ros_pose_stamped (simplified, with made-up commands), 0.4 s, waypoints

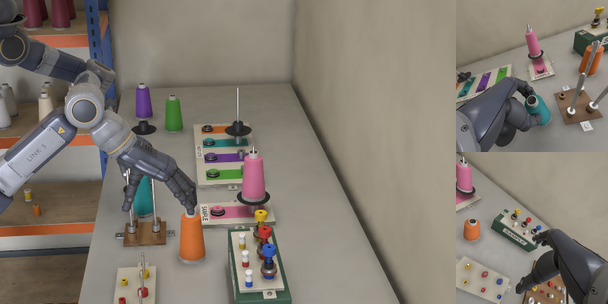R 478 -406 1087, 0 0 -100, 100 -1 0, 96, tips 15 -12 123, 21 106 124, 4 106 125, -13 107 122, -28 104 102. L 416 10 937, 6 -33 -94, -99 -17 0, 38, tips 15 -22 124, 24 -75 125, 6 -74 125, -10 -40 60, -21 -40 54. Base. Camera 530 -1515 1693, 6 91 -41, 100 -8 -1
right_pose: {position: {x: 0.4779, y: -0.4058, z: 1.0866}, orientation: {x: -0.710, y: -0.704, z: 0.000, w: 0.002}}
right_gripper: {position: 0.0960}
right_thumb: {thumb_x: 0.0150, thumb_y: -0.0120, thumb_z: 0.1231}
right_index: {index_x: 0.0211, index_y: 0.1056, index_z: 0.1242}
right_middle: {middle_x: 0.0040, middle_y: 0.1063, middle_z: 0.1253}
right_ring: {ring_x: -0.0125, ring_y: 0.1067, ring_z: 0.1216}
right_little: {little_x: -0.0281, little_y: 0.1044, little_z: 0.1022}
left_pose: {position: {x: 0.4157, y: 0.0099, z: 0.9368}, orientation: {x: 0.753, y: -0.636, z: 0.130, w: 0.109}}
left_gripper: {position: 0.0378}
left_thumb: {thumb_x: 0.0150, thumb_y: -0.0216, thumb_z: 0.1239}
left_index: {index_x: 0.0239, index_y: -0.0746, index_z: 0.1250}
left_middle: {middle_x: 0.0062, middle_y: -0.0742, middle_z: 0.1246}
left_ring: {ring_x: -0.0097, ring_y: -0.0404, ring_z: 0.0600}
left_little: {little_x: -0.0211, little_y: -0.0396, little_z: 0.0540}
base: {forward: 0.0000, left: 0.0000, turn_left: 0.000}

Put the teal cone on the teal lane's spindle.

right_pose: {position: {x: 0.4779, y: -0.4059, z: 1.0865}, orientation: {x: -0.710, y: -0.704, z: 0.000, w: 0.002}}
right_thumb: {thumb_x: 0.0149, thumb_y: -0.0120, thumb_z: 0.1231}
left_pose: {position: {x: 0.4194, y: 0.0154, z: 0.9588}, orientation: {x: 0.753, y: -0.636, z: 0.130, w: 0.109}}
left_gripper: {position: 0.0231}
left_thumb: {thumb_x: 0.0171, thumb_y: -0.0413, thumb_z: 0.1189}
left_index: {index_x: 0.0226, index_y: -0.0633, index_z: 0.1230}
left_middle: {middle_x: 0.0061, middle_y: -0.0647, middle_z: 0.1217}
left_ring: {ring_x: -0.0097, ring_y: -0.0414, ring_z: 0.0570}
left_little: {little_x: -0.0211, little_y: -0.0406, little_z: 0.0520}
base: {forward: -0.0001, left: 0.0000, turn_left: 0.000}
